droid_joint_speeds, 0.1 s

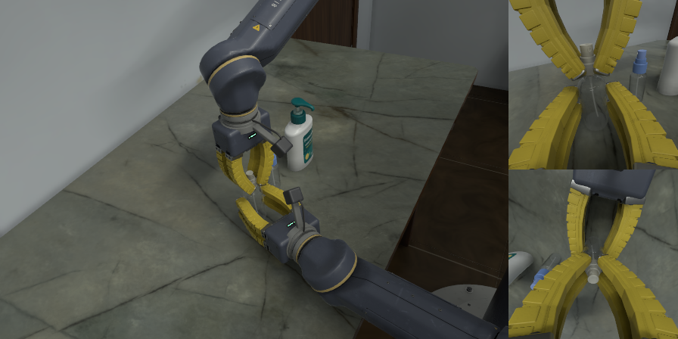R joints 84 -7 -111 56 -107 83 -103, 647 124 867, 0 0 -100, 62 79 0, 5. L joints 17 30 -39 87 -45 14 -109, 649 122 819, 73 -68 -7, -68 -73 0, 36. Camera 458 677 1410, 23 -72 -66, -97 -21 -12

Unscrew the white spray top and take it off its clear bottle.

[-0.02, -0.01, -0.01, -0.02, 0.00, -0.02, 0.00, 0.83, 0.00, 0.00, 0.00, 0.00, 0.00, 0.00, 0.00, 0.97]
